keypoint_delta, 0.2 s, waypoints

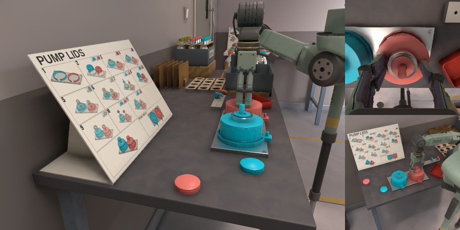R 223 229 757, 0 100 0, 29 0 96, 68. Base. Camera 315, -1 35 94, 100 2 0

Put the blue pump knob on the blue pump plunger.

R500494500500501500500501500 B500500500
